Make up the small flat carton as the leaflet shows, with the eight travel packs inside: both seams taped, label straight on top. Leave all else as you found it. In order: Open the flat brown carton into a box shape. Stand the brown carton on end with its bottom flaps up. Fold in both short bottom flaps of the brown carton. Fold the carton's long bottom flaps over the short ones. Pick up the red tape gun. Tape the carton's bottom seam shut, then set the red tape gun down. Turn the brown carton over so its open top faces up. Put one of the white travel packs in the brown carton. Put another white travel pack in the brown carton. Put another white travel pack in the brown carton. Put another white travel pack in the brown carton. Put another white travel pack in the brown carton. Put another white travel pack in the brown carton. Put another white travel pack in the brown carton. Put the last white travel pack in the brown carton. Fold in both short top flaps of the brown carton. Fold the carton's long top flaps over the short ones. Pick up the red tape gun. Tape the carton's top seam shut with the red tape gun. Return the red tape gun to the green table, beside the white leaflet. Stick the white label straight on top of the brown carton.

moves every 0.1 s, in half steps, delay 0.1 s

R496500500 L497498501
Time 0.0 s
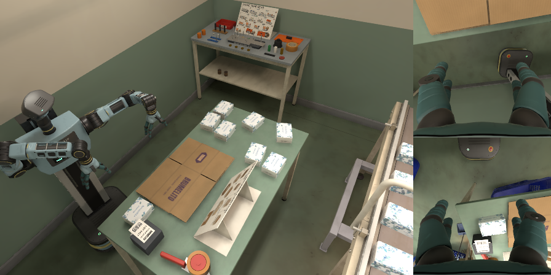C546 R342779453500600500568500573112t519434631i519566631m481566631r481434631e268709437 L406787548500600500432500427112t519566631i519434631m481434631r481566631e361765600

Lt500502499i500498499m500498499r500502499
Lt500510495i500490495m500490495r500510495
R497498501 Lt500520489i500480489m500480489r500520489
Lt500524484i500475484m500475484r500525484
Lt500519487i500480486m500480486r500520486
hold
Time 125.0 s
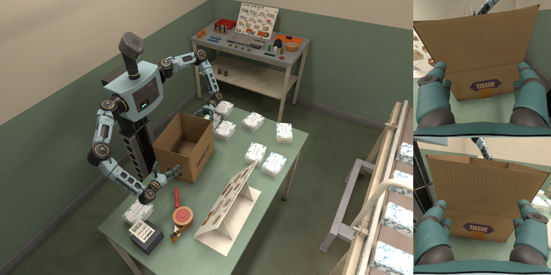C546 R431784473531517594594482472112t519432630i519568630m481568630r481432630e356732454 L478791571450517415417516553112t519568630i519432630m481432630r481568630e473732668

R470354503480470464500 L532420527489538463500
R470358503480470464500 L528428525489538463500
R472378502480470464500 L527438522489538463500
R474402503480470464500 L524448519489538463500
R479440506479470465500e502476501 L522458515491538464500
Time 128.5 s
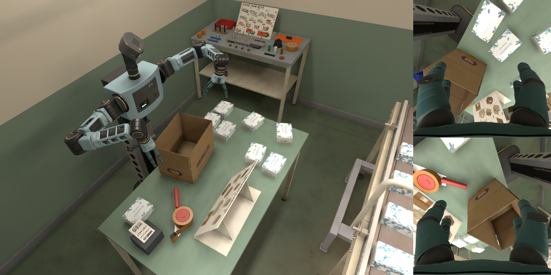C546 R421751465509598516448491585112t519432630i519568630m481568630r481432630e341716456 L502752586484598487599516500112t519568630i519432630m481432630r481568630e478717661

R504484482467472477500 L504482506491536464500
R503488486475478483500 L505482507491536464500
L504484506492534467500
L502488505493526474500
hold
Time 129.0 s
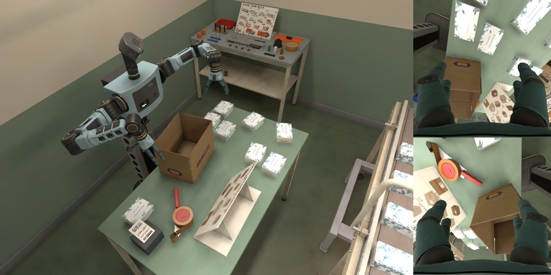C546 R422749462520598501436512576112t519432630i519568630m481568630r481432630e337717457 L503749587504598482597492476112t519568630i519432630m481432630r481568630e475718666

hold
hold
hold
hold
B499501499
B497506497
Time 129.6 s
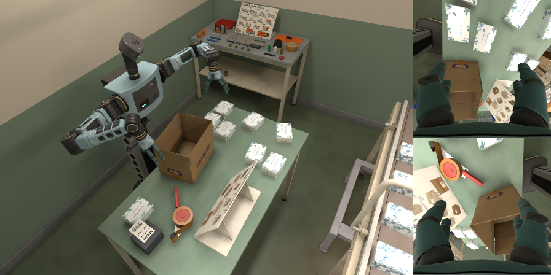C546 R422749462520598501436513576112t519432630i519568630m481568630r481432630e337717457 L503749587508598481595487472112t519568630i519432630m481432630r481568630e474718667

B494513495
B490520492
B486526488
B483532485
B480538483
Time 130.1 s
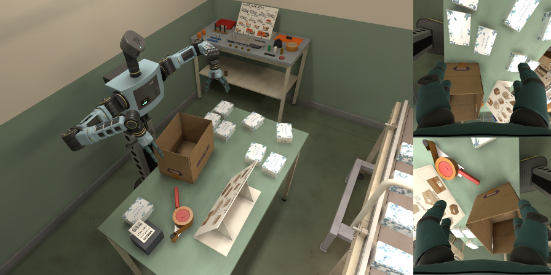C546 R420749469520598500438513577112t519432630i519568630m481568630r481432630e335717467 L504749592507598481594487470112t519568630i519432630m481432630r481568630e477718673

B478543481
L501500503 B476548479
B474552476
B471556474
B470559473
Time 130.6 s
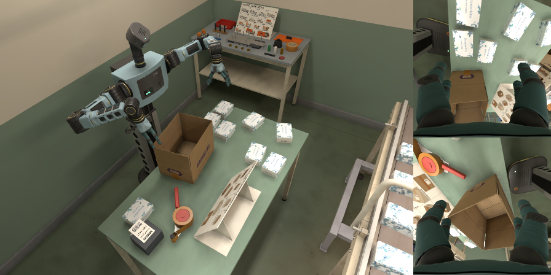C546 R414749493520598499444513582112t519432630i519568630m481568630r481432630e330717497 L508749610506598480592487463112t519568630i519432630m481432630r481568630e487718692

B469562473
R500498504 B468564472
B467565471
B468565471
B468564471
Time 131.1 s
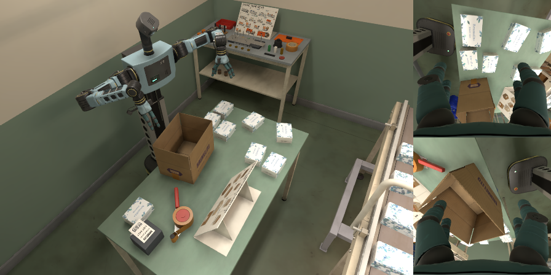C546 R410749527520598496453513587112t519432630i519568630m481568630r481432630e327717540 L516749633504598480587487453112t519568630i519432630m481432630r481568630e503718717

B468563472
B469561473
B471558474
B472555475
B474551477
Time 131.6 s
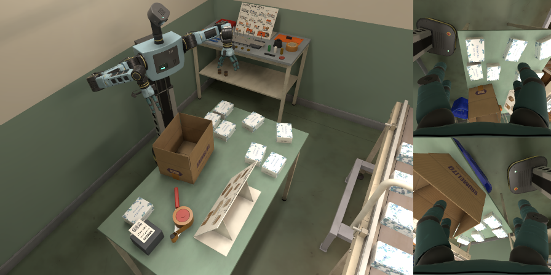C546 R410749561519598494462513592112t519432630i519568630m481568630r481432630e328717582 L526749656501598479582487444112t519568630i519432630m481432630r481568630e522718740

B476547479
B479542481
B481536484
B484530487
B487524489
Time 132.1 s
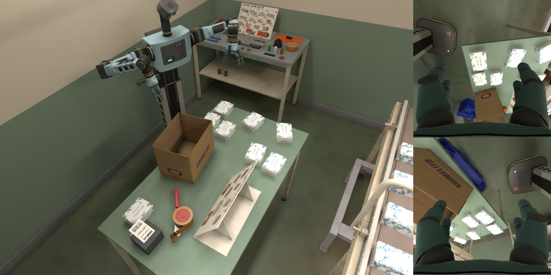C546 R412749586519598493469513594112t519432630i519568630m481568630r481432630e332717613 L535749672500598479578487438112t519568630i519432630m481432630r481568630e537718755

B491518492
B495511495
B498505497
B499504496
B500509492
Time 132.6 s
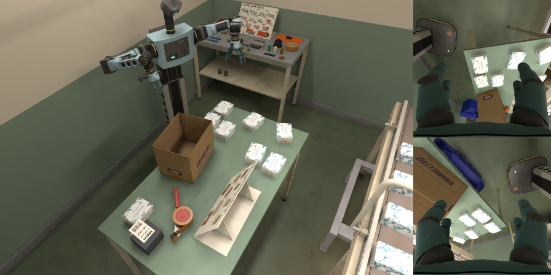C546 R413749594519598492472513595112t519432630i519568630m481568630r481432630e334717624 L538749676499598479576487436112t519568630i519432630m481432630r481568630e543718760

B501516486
B501522480
B500529474
B501535469
B501541463
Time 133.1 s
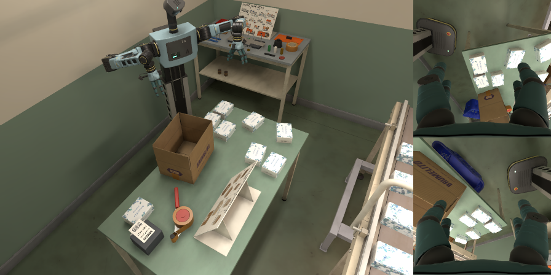C546 R413749601518598491479513597112t519432630i519568630m481568630r481432630e337717638 L544749674498598479571487431112t519568630i519432630m481432630r481568630e557718757

B502546458
B502550454
B503554451
B503558448
B503562445
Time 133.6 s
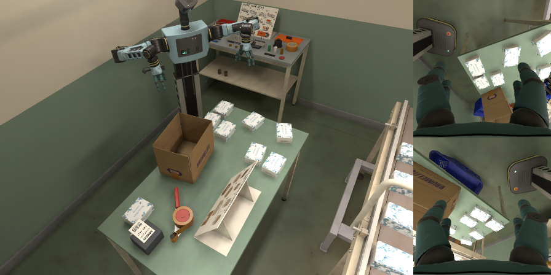C546 R415749614517598489493513599112t519432630i519568630m481568630r481432630e345717661 L555749667495598480560487421112t519568630i519432630m481432630r481568630e579718748

B503564442
B504565440
B504566440
B504567440
B503567440
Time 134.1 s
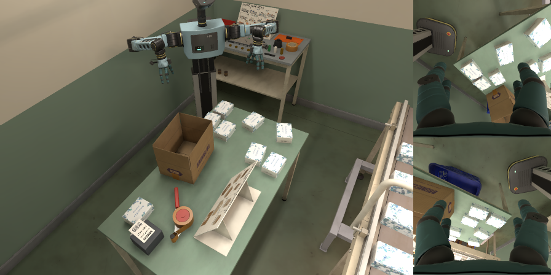C546 R425749635514598485517513598112t519432630i519568630m481568630r481432630e370717700 L573749653490598482539487409112t519568630i519432630m481432630r481568630e618718723

B503565441
B504563442
B504561444
B503559447
B502555451
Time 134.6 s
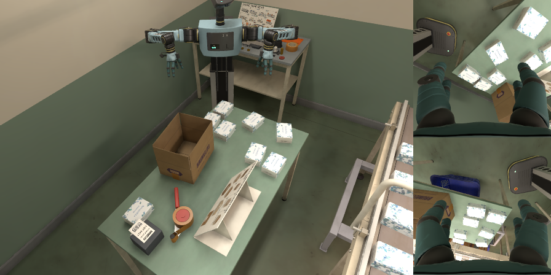C546 R435749650510598482536513592112t519432630i519568630m481568630r481432630e391717722 L585749638487598484521487403112t519568630i519432630m481432630r481568630e640718701

B502551454
B502546458
B501540463
B501535469
B501529474
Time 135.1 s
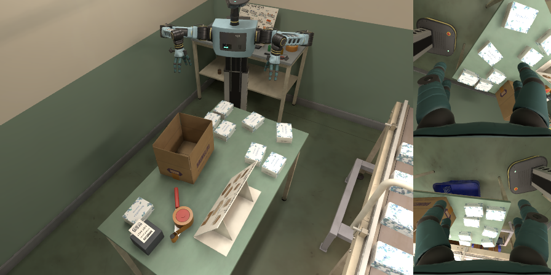C546 R448749662507598481552513585112t519432630i519568630m481568630r481432630e418717741 L592749623484598487503487401112t519568630i519432630m481432630r481568630e659718674

B501523479
B500516485
B500510491
hold
hold
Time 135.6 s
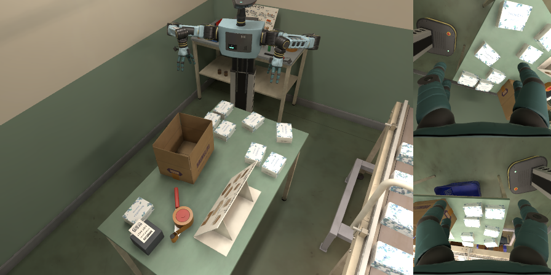C546 R452749665506598481557513581112t519432630i519568630m481568630r481432630e426717745 L594749618483598488497487401112t519568630i519432630m481432630r481568630e663718667

hold
hold
hold
hold
L510516489499516497500
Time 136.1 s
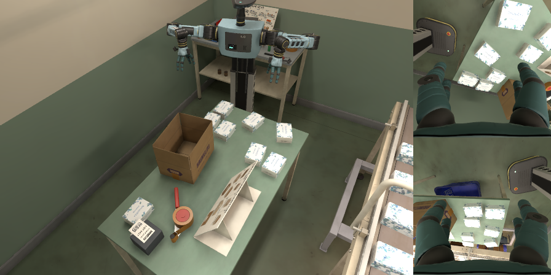C546 R452749665506598481557513581112t519432630i519568630m481568630r481432630e426717745 L594749618483598488497487401112t519568630i519432630m481432630r481568630e663718667

L515532474500532496500
L520544463498544495500
L523550458498548495500
L524552456496550494500
L524552456497550492500
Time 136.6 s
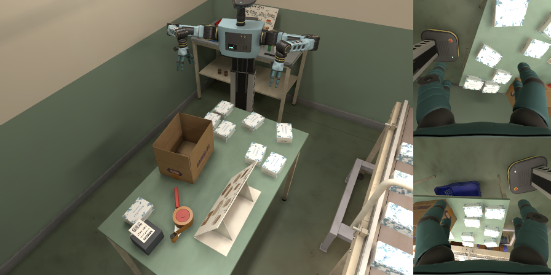C546 R452749665506598481557513581112t519432630i519568630m481568630r481432630e426717745 L597756612484598491474487404112t519568630i519432630m481432630r481568630e662720665

L525550459497550492500
L525552459497550492500
L523552458496550494500
L523552458496550494500
L524552456496550494500
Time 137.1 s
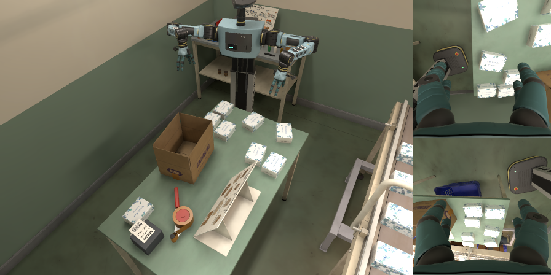C546 R452749665506598481557513581112t519432630i519568630m481568630r481432630e426717745 L601765604486599495445488417112t519568630i519432630m481432630r481568630e660721663

L524552456497550492500
L526550457497550492500
L523550458497550492500
L523550458496550494500
L523552458496552494500e473500473
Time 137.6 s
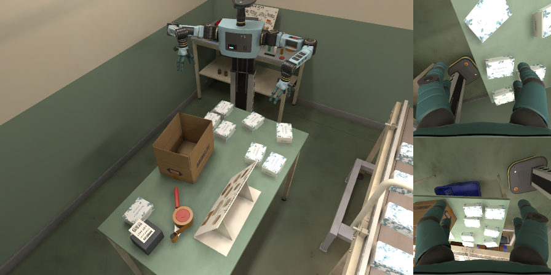C546 R452749665506598481557513581112t519432630i519568630m481568630r481432630e426717745 L606776594490599499418491443112t519568630i519432630m481432630r481568630e656723657

L524552456496550494500e473502473
L524550456496550494500
L523550458497550492500
L523552458497550492500
L523552458495552491500
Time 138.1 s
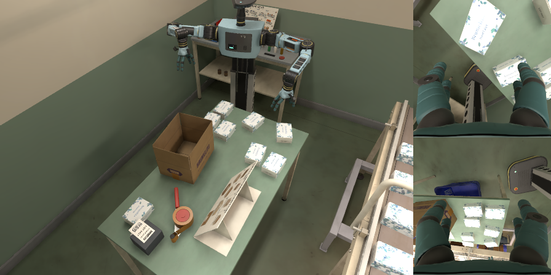C546 R452749665506598481557513581112t519432630i519568630m481568630r481432630e426717745 L610786586493600501404494472112t519568630i519432630m481432630r481568630e651723653

L523552458495552493500
L523554458496550494500
L521560461496548494500
L516582472498536495500
L511596483
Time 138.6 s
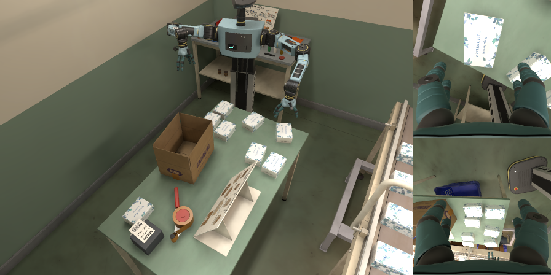C546 R452749665506598481557513581112t519432630i519568630m481568630r481432630e426717745 L615798577499600501400498509112t519568630i519432630m481432630r481568630e642728646

L505580494
L503548499
hold
hold
hold
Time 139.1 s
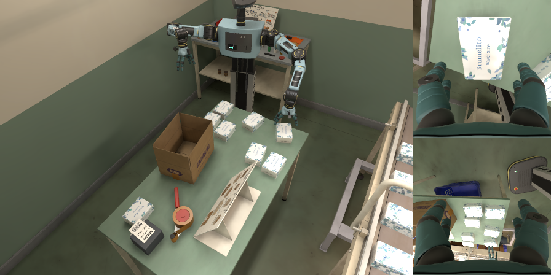C546 R452749665506598481557513581112t519432630i519568630m481568630r481432630e426717746 L616810575500600501401500515112t519568630i519432630m481432630r481568630e639733645

hold
L498532499
L497562496
L498584495
L498582495t500493501i500508501m500507501r500495501
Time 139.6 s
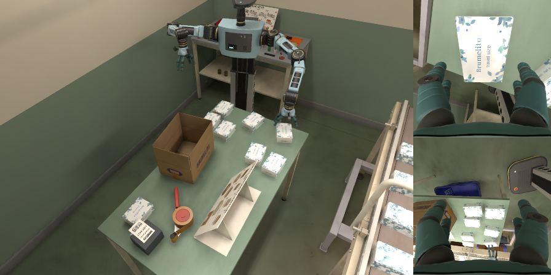C546 R452749665506598481557513581112t519432630i519568630m481568630r481432630e426717745 L616816575500600501401500515112t519568630i519432630m481432630r481568630e636736643

L499562497t500487501i500514501m500513501r500489501
L498538499i500511500r500489501
Lt500489500i500512500m500511500r500487501
Lt500489500i500511500m500511500r500488500
Lt500488500i500512500m500511500r500488500
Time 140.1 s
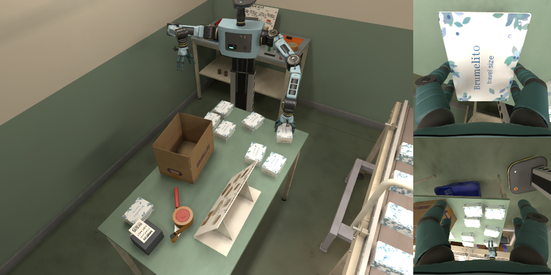C546 R452749665506598481557513581112t519432630i519568630m481568630r481432630e426717746 L615826574500600501401500515091t519554631i519446631m481446631r481555631e632741642

Lt500499500i500502500m500501500r500498500
Lt500495501i500508501m500507501r500492501
Lt500491500i500514500m500514500r500486501
L501498503t500488500i500518500m500518500r500482501
hold
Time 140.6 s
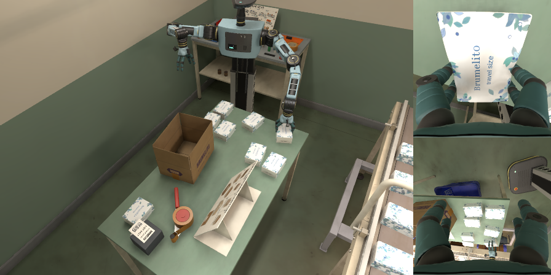C546 R452749665506598481557513581112t519432630i519568630m481568630r481432630e426717745 L615826574500600501401500515078t519548631i519453631m481452632r481549631e632741642

Lt500490499i500515499m500515499r500484499
L501498503t500489500i500514499m500514499r500485499
Lt500491500i500511499m500511499r500487499
L501496503i500508499m500509499r500490499
L501488503t500495500i500507500m500507500r500492500
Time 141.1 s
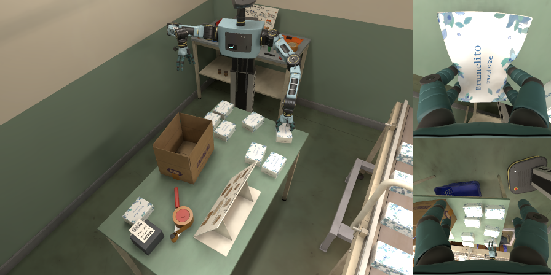C546 R452749665506598481557513581112t519432630i519568630m481568630r481432630e426717745 L615826574500600501401500515061t518539631i519462631m481461631r481541631e632741643

L501476503t500496500i500505500m500505500r500494500
L501450503t500497500i500504500m500504500r500495500
L501424503i500504500m500504500r500496500
L499398506497502501500t500497500i500504500m500504500
L496384513497508501500t500497500m500504500r500496500
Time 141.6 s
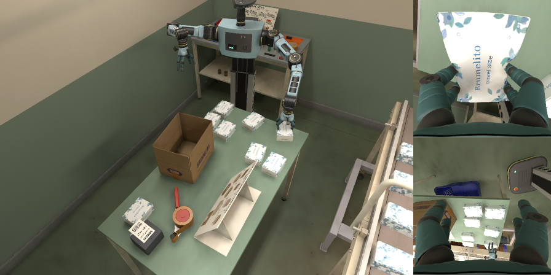C546 R452749665506598481557513581112t519432630i519568630m481568630r481432630e426717746 L615818574500600500401500515064t518540631i519459631m481458631r481543631e637735644

L489388528497522501500t500498500i500504500
L482402540496534500500e551452527
L478414549495544502500r500496500
L475422555495550502500m500504500
L475426559495552502500
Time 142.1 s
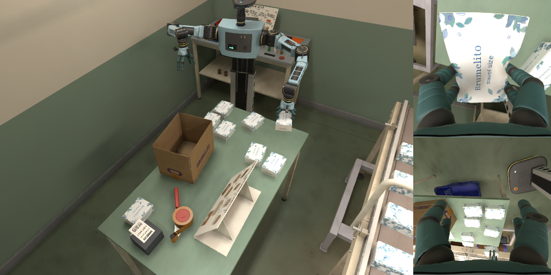C546 R452749665506598481557513581112t519432630i519568630m481568630r481432630e426718745 L613800578500600497405501530067t518541631i519458632m481457631r481543631e645728648

L473428560495552502500
L473428560495552502500
L474428558495554502500
L474428558495554502500
L474428558492554503500
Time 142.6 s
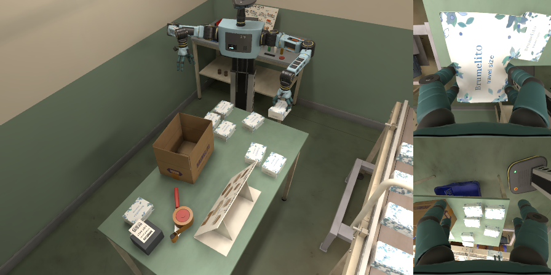C546 R452749665506598481557513581112t519432630i519568630m481568630r481432630e426718745 L607784590496600492423502564067t518541631i519458632m481457631r481544631e656723657

L474428558492552503500
L474430558495552502500
L474428558495552502500
L474430558495554502500
L474428558493554501500
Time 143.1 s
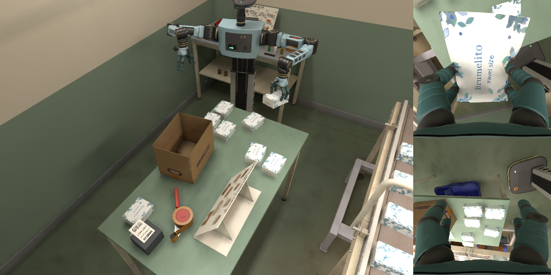C546 R452749665506598481557513581112t519432630i519568630m481568630r481432630e426718745 L602770601492599489450506586067t518541631i519458632m481457631r481544631e660722663

L474428558493554501500
L473428560495552502500
L473430560495552502500
L474428558495554502500
L475432555495552502500
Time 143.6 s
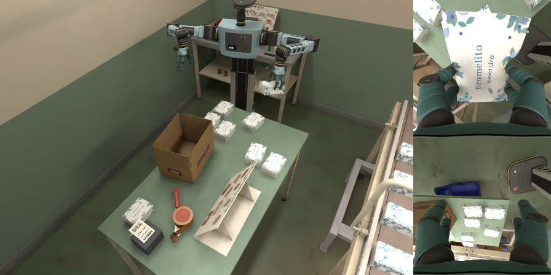C546 R452749665506598481557513581112t519432630i519568630m481568630r481432630e426718745 L597756612487598487483510598067t518541631i519458632m481457631r481544631e662720666

L482450542495538502500
hold
hold
hold
hold
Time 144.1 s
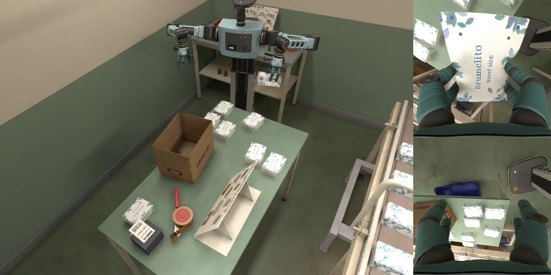C546 R452749665506598481557513581112t519432630i519568630m481568630r481432630e426718745 L594749618484598487502513599067t518541631i519458632m481457631r481544631e663719666

hold
B500506505
B501516515
L506500501502500501500 B501528526
B501539536
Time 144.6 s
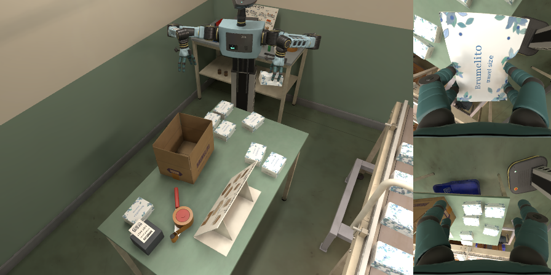C546 R456749661507598480554513583112t519432630i519568630m481568630r481432630e428718742 L600748619485598487500513599067t518541631i519458632m481457631r481544631e667719667

L517502497 B501548544
B500554550
B500557554
B500559555
B500558554
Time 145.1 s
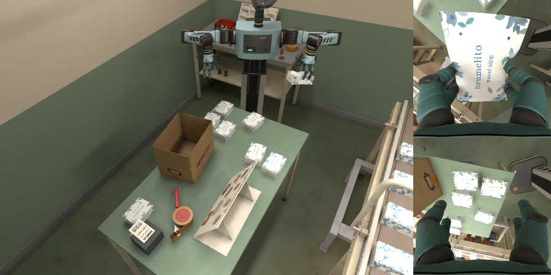C546 R500749636510598482539513591112t519432630i519568630m481568630r481432630e454718713 L649749620486598485482512598067t518541631i519458632m481457631r481544631e702719680

B500555551
B500550546
B501542539
B501532530
B501520520
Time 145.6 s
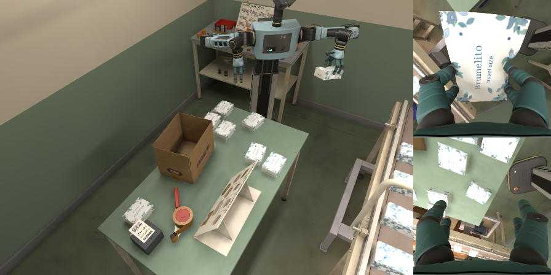C546 R545748621512598484522513597112t519432630i519568630m481568630r481432630e488718688 L695749631488598483466512593067t518541631i519458632m481457631r481544631e737719699

B501509509
B504500506
B513496511
B523494521
L505504494500500500500 B533493530
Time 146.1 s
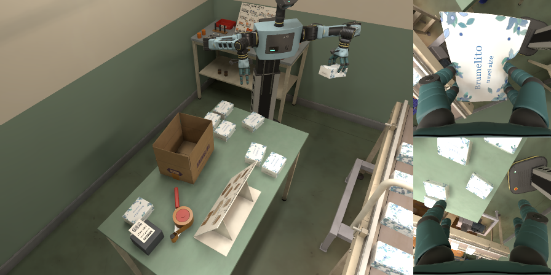C546 R552749614514598484517513598112t519432630i519568630m481568630r481432630e496718674 L701748632490598482460513591067t518541631i519458632m481457631r481544631e744719703

B541492537
B547491542
B551491547
B553490549
B554490549
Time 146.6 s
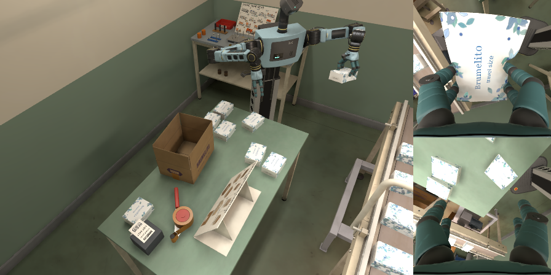C546 R571749578516598487501513599112t519432630i519568630m481568630r481432630e505718629 L715749620493598481446513583067t518541631i519458632m481457631r481544631e745719698

B552490547
B547491543
B541492538
B534493531
B525494523
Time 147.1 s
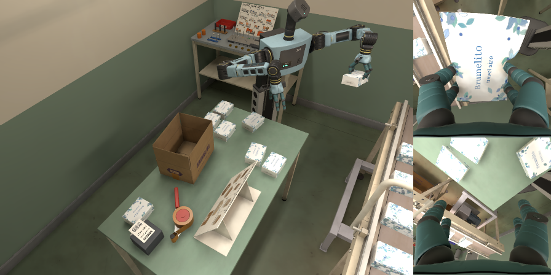C546 R593749548517598490486513598112t519432630i519568630m481568630r481432630e519718589 L729749611496598480434512574067t518541631i519458632m481457631r481544631e746719694

B515497514
hold
hold
hold
hold
